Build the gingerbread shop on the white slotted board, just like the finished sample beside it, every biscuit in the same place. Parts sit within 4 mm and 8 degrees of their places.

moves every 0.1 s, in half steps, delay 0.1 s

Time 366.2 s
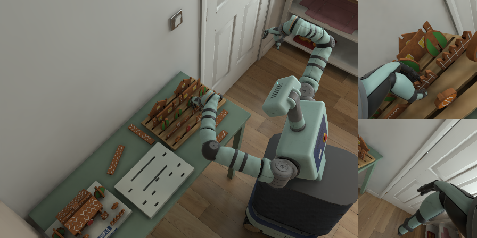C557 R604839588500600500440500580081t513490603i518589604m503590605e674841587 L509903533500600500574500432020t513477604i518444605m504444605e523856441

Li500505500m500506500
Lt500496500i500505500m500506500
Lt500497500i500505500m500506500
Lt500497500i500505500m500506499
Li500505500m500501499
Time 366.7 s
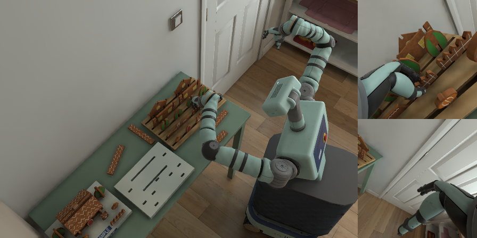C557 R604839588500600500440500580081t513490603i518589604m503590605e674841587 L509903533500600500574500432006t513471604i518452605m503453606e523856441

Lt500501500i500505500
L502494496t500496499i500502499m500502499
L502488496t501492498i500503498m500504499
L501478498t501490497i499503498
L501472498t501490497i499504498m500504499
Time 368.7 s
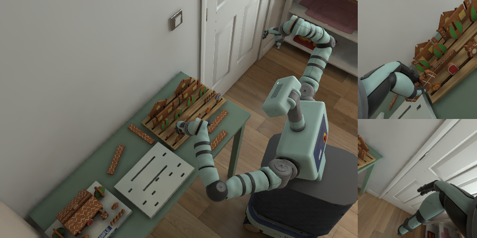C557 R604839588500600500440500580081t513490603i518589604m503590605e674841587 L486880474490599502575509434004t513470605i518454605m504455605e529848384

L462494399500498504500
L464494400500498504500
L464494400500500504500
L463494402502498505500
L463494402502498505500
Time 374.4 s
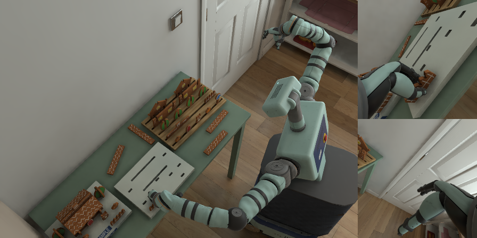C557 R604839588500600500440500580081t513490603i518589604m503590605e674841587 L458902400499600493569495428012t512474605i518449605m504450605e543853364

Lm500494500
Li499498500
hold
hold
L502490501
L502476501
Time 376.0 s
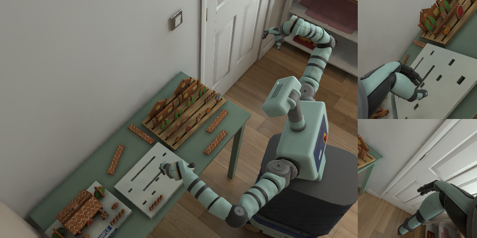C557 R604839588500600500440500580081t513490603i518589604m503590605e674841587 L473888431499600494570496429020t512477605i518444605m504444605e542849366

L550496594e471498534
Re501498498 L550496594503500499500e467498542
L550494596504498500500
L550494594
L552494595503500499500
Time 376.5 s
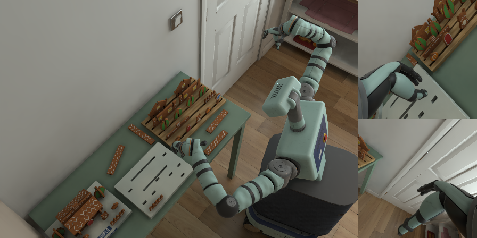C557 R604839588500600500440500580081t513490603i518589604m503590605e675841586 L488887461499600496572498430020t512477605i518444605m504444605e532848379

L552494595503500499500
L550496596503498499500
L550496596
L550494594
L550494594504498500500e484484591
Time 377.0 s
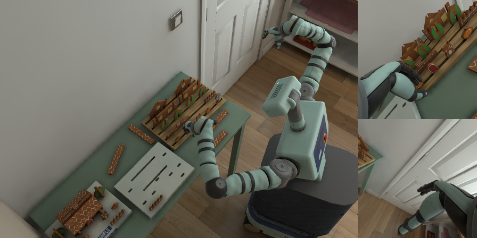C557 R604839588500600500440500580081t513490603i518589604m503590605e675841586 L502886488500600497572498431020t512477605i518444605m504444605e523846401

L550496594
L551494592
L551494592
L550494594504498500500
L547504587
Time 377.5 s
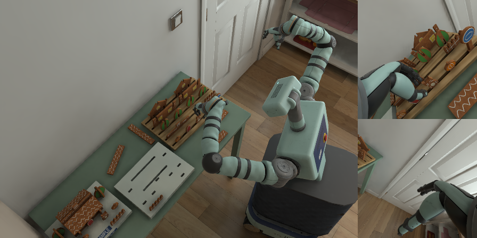C557 R604839588500600500440500580081t513490603i518589604m503590605e675841586 L516886515500600498573499432020t512477605i518444605m504444605e523841428

L540522575
L528532551
L513534523
L503526504
L502512496
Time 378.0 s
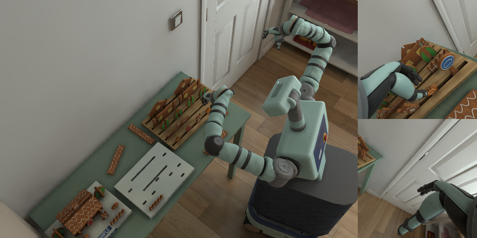C557 R604839589500600500440500580081t513490603i518589604m503590605e675841586 L523892530500600499574499433020t512477605i518444605m504444605e525844440

hold
hold
hold
hold
hold
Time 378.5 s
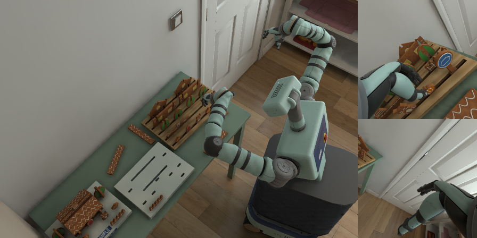C557 R604839589500600500440500580081t513490603i518589604m503590605e675841586 L523894530500600500574500432020t512477605i518444605m504444605e525845440

R502496496 L498496495
hold
hold
hold
L501504498
L501514498502498501500
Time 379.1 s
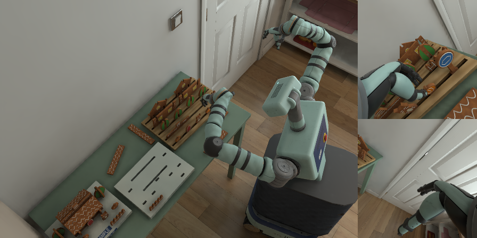C557 R604839588500600500440500580081t513490603i518589604m503590605e675841586 L523894530500600500574500432020t512477605i518444605m504444605e525846440

L502524496
L502530496500500500500
L501528498
L501518498
L502508496
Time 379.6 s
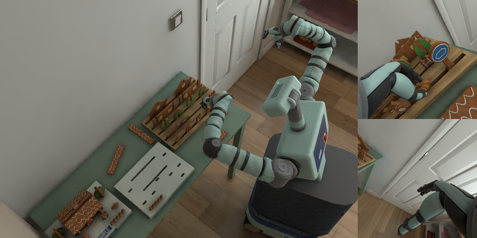C557 R604839588500600500440500580081t513490603i518589604m503590605e675841586 L523902530500600500574500433020t512477605i518444605m504444605e524850441

L502500496
hold
Lt500496500i500502500m500503500
Lt500493500i500505500m500505500
Lm500505500
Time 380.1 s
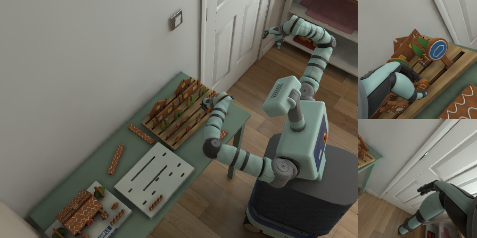C557 R604839588500600500440500580081t513490603i518589604m503590605e675841586 L523903530500600500574500433015t512474605i518446605m504446605e524850441

Lt500494500i500505500m500505500
Lt500494500i500505500m500505500
Lt500494500i500505500m500505500
Lt500499500i500505500
Lt501495498i500502499m500501499
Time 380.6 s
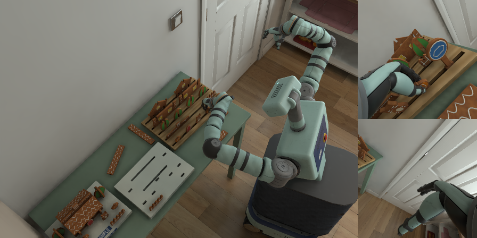C557 R604839588500600500440500580081t513490603i518589604m503590605e675841586 L523902530500600500574500433005t512469606i518451606m504452606e524850441

Lt501490496i500504498m500502498
Lt501488496
Li500506498m500504499
L501488498t501491497m500505498
L501480498
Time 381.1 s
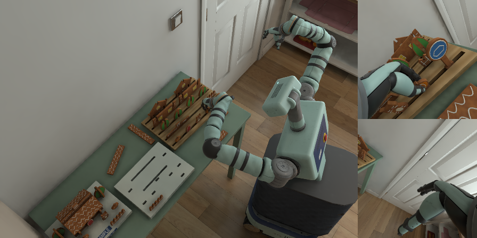C557 R604839588500600500440500580081t513490603i518589604m503590605e675841586 L523902530500600500574500433004t513468605i518452606m503452606e524850441

L502474496
L500466496
L498444490
L492426480
L477426457501500503500
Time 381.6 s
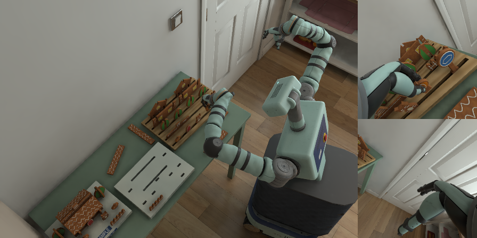C557 R604839589500600500440500580081t513490603i518589604m503590605e675841586 L522890528500600500574500433004t513468605i518452606m503452605e525843438

L462440431500498504500
L452462414502498505500
L447482407502500505500
L446492404500500504500
L446494404500498504500
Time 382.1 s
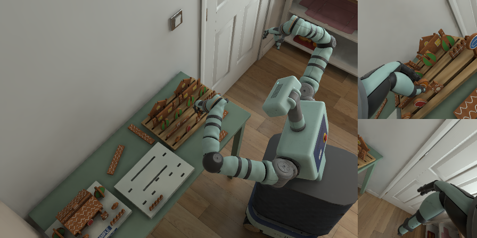C557 R604839588500600500440500580081t513490603i518589604m503590605e675841586 L509881505495600502575505434004t513468605i518452606m503452605e523842414

L448494405499498506500
L447494403499498506500
L447496403500498504500
L446496404500498504500
L446496404500498504500
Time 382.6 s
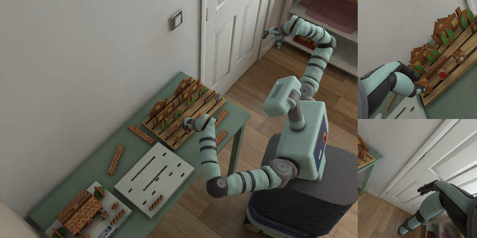C557 R604839588500600500440500580081t513490603i518589604m503590605e675841586 L493880479490599502575509435004t513468605i518452606m503452605e527846389

L448494405500498504500e532504433
L447494407499498506500
L447494407501498507500
L448494405502498505500
L448494405500498504500
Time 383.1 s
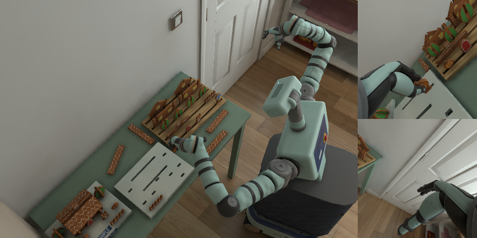C557 R604839588500600500440500580081t513490603i518589604m503590605e675841586 L478879453485599503576514436004t513468605i518452606m503452605e538847371

L447494407499498506500
L447494407501498507500
L447494407502498505500
L449496408502498505500
L449512411499498506500
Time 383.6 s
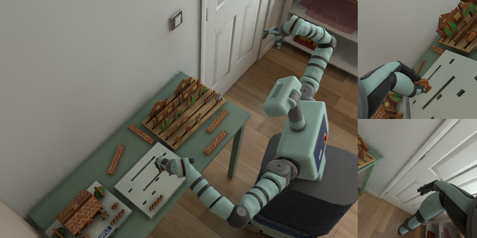C557 R604839588500600500440500580081t513490603i518589604m503590605e675841586 L463878427480598504576518437004t513468605i518452606m503452605e545848363

L453530417499498506500
L468556440
L483570464
L493560483
L500538496499500502500
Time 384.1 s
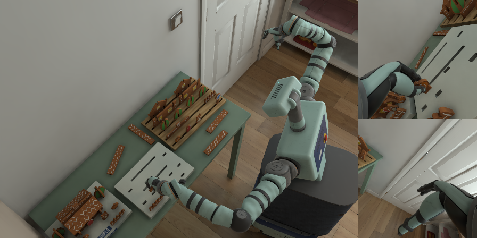C557 R604839588500600500440500580081t513490603i518589604m503590605e675841586 L454893413477597504576520438004t513468605i518452606m503452605e546852361

L503518499
hold
hold
hold
L502496501502500501500
Lt500491497i499507498m500504499
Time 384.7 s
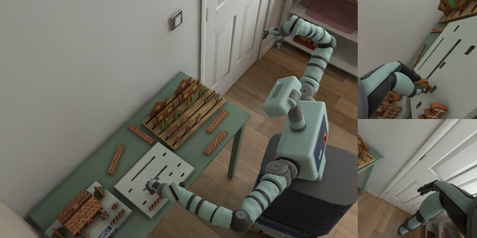C557 R604839588500600500440500580081t513490603i518589604m503590605e675841586 L454896413476597504576521438004t513468605i518452606m503452605e546852361

L501496503503506504500
L500496504506510505500
L504498502
L507502499
L509504500
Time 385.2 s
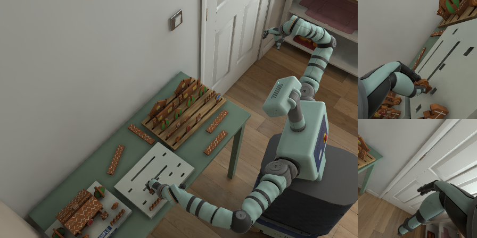C557 R604839588500600500440500580081t513490603i518589604m503590605e675841586 L454897413474596508572525435004t512469605i518452606m503452606e546852360

L509504500
L510502498
L510502498
L509502500
L506500501
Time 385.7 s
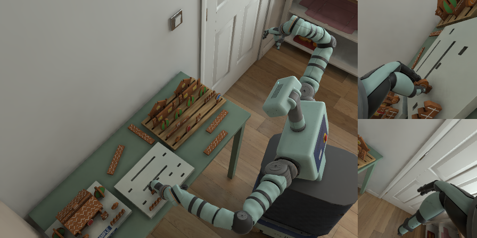C557 R604839588500600500440500580081t513490603i518589604m503590605e675841586 L456898413474596508572525435004t512469605i518452606m503452606e548852360

L500500500500502491500
L493500501498502481500e473508522
L487500502497502476500
L487498502494502472500
L493500501494500477500
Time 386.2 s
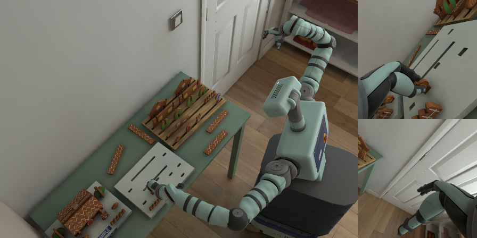C557 R604839588500600500440500580081t513490603i518589604m503590605e675841586 L454899414492600506574510434004t512469605i518452606m503452606e541854365

L499502502498500487500
L502504501
L503506499
L503506499
hold
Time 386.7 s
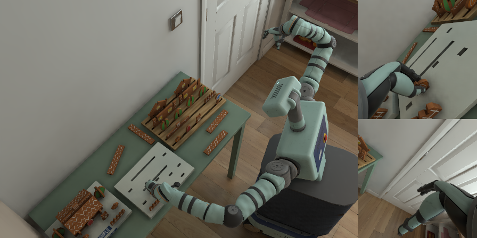C557 R604839588500600500440500580081t513490603i518589604m503590605e675841586 L454901414498600505575505434004t512469605i518452606m503452606e539855367

hold
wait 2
L502498501
L504498502
L504498502
hold
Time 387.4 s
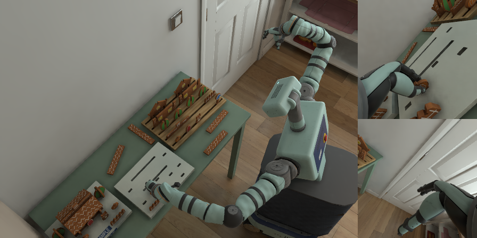C557 R604839588500600500440500580081t513490603i518589604m503590605e675841586 L454902414498600505575505434003t512469605i518452606m503452606e539855367

hold
Lt500494499i500504499m501502499
Lt500499500i500501500m500501500
Lt500501500i500499500m500499500
Lt500501500i500498500m500498500
Lt500502500i500498500m500497500
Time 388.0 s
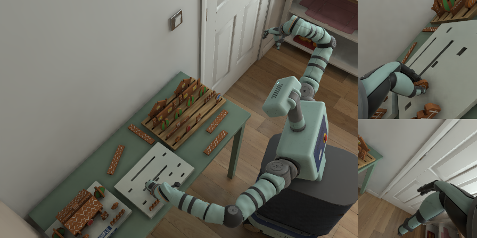C557 R604839588500600500440500580081t513490603i518589604m503590605e675841586 L454902414498600505575505434006t511470605i518451606m503452606e539855367

Lt500502500i500497500m500497500
Lt501507499i500493499m500493499
hold
Li500496500m500496500
Lt501502500m500499500
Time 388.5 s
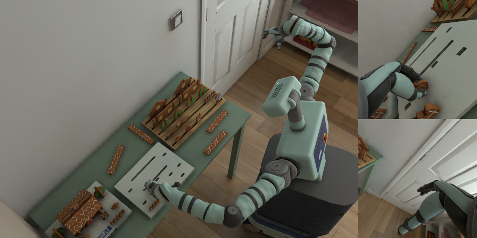C557 R604839588500600500440500580081t513490603i518589604m503590605e675841586 L454902414498600505575505434020t512477604i518444605m503444605e539855367

L502492501
L503478499
L502458501
L503432504
L505422521
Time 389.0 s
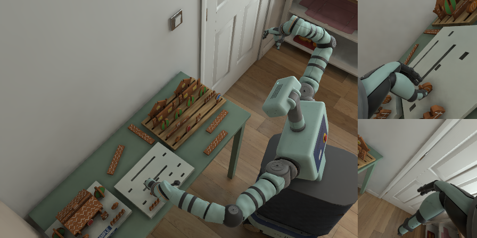C557 R604839588500600500440500580081t513490603i518589604m503590605e675841586 L454893415497600505575505433020t513477605i518444606m503444605e539853367

L510438555498500499500e481482528
L512458585e474484536
L514474599497500501500
L516484603
L516488603498500499500
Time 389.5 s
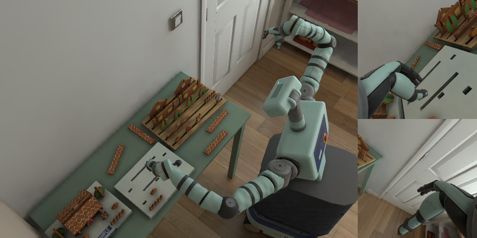C557 R604839588500600500440500580081t513490603i518589604m503590605e675841586 L457883437498600503575503433020t513477605i518444606m503444605e533849376

L515488602
L514488604
L515486605498500499500e470490570
L516486603e475486575
L515486602
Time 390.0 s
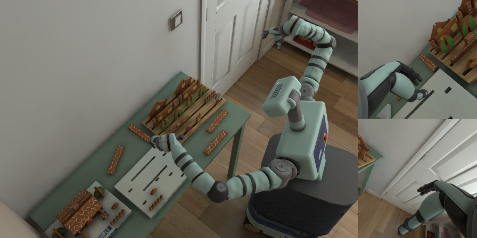C557 R604839588500600500440500580081t513490603i518589604m503590605e675841586 L461880466499600501575501434020t513477605i518444606m503444605e525847394

L515488602500502500500
L516488603498502499500
L515488600
L515494598499500502500
L514510586499500502500
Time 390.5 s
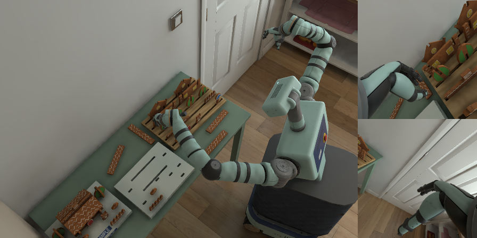C557 R604839588500600500440500580081t513490603i518589604m503590605e675841586 L464878492501600499574499433020t513477605i518444606m503444605e522845413

L512522565
L506528532
L501524507
L501510498
L502500496500500500500
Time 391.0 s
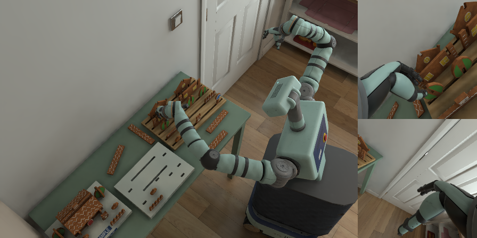C557 R604839588500600500440500580081t513490603i518589604m503590605e675841586 L465884504500600499574499433020t513477605i518444606m503444605e521848426

hold
hold
hold
hold
L501496494
hold
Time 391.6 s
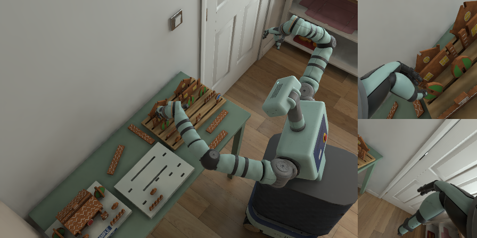C557 R604839588500600500440500580081t513490603i518589604m503590605e675841586 L465884504500600499574499433020t513477605i518444606m503444605e521848426

hold
L503508495502500501500e498504499
L505522496e498508495
L504534497503502499500e497514496
L502540496e495524497
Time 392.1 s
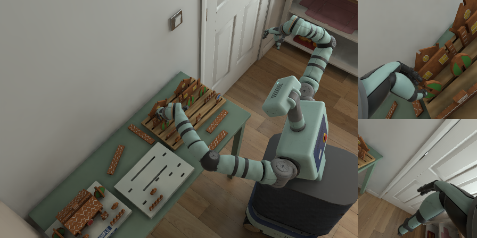C557 R604839588500600500440500580081t513490603i518589604m503590605e675841586 L466888504500600499574500433020t513477605i518444606m503444605e521849424

L502544496
L502544496
L504534497
L504524497
L501512498
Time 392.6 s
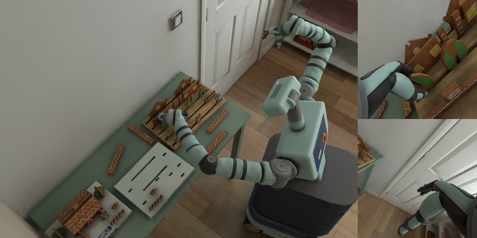C557 R604839588500600500440500580081t513490603i518589604m503590605e675841586 L466900504500600500574500432020t513477605i518444606m503444605e520855423

hold
hold
L502496496t500497500i500504500m500503500
Lt500494500i500506500m500505500
Li500507500m500505500
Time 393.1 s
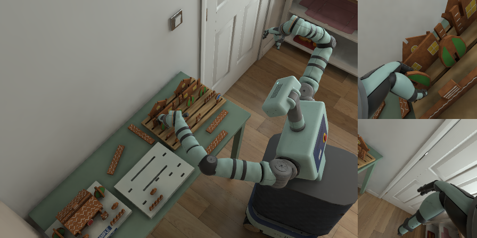C557 R604839588500600500440500580081t513490603i518589604m503590605e675841586 L466901504500600500574500432016t513475605i518447606m503446605e519855423

Lt500495500i500507500m500505500
Lt500495500i500507500m500505500
Lt500495500i500507499m500505500
Lt499500500i500502499m500505500
L502490496m500506500
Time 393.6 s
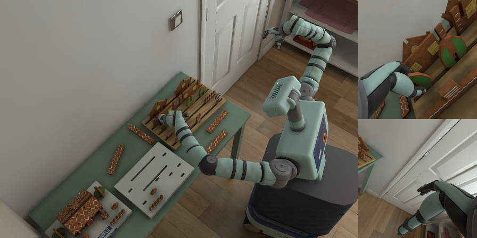C557 R604839588500600500440500580081t513490603i518589604m503590605e675841586 L466901504500600500574500432005t513471605i518454606m503453606e519855423

L502484496t500493498i499506498m500501499
L503478499t501487496i499508498
L502472496m500500498
L501458489501498503500m501502498
L503448477502498505500t502490497i499508497m501504498
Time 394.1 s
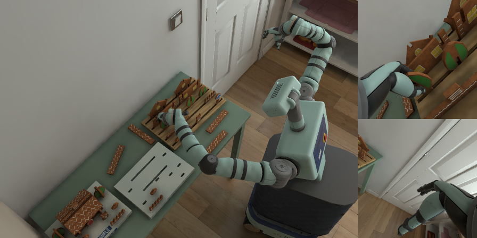C557 R604839589500600500440500580081t513490603i518589604m503590605e675841586 L465894503500600500574500433004t512470605i518454606m503452605e520852422

L503454445502498510500
L503468416502498513500
L503480403503496515500e513484405
L502486400503496515500
L502488400502496514500
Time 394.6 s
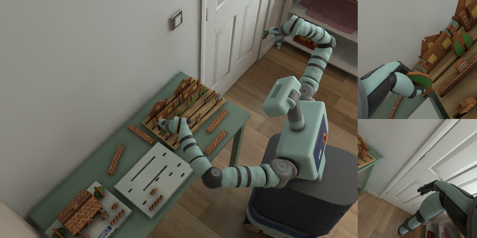C557 R604839588500600500440500580081t513490603i518589604m503590605e675841586 L465887485488599502575511435004t512470605i518455606m504453605e522848405

L503494403502496514500
L503514420502496513500
L503536443503498508500
L500538469500500504500
L501530489
